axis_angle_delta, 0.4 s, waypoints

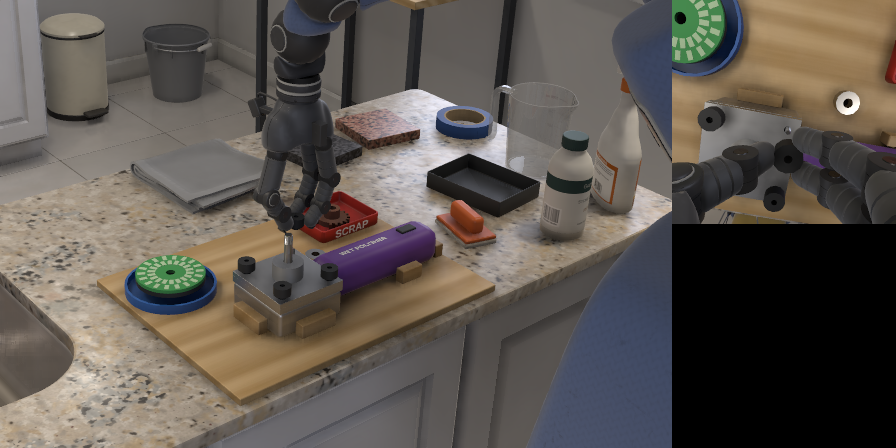R 698 -21 1052, 0 1 -100, 10 -100 -1, 12, tips 0 -18 176, 15 16 178, -15 17 178. Base. Camera -369 880 1784, 65 -60 -47, -66 -75 4

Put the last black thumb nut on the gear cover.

position: 0.1 -0.1 -0.3; rotation: 0.33 0.30 0.90 0.3; gripper: 0.0; thumb: 0.0 0.8 -0.3; index: 0.0 -0.7 -0.3; middle: 0.0 -0.5 -0.2
